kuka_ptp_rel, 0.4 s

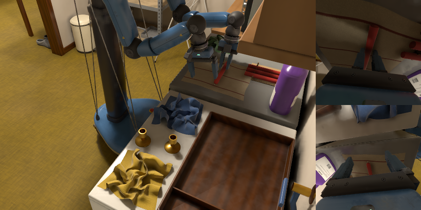R joints -5 11 116 -1 -112 -85, 517 -183 946, 26 0 -97, -97 1 -26, 94. L joints -16 25 83 15 -103 -70, 559 21 883, 0 -26 -97, 100 0 0, 24. Torso joints 686. Base. Camera 757 -1108 1610, -33 66 -67, 89 45 0

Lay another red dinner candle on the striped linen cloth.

R: PTP_REL {A1 -0.01, A2 0.05, A3 -0.09, A4 0.00, A5 0.02, A6 0.00}
L: PTP_REL {A1 1.38, A2 2.53, A3 0.98, A4 -1.09, A5 -0.75, A6 11.12}
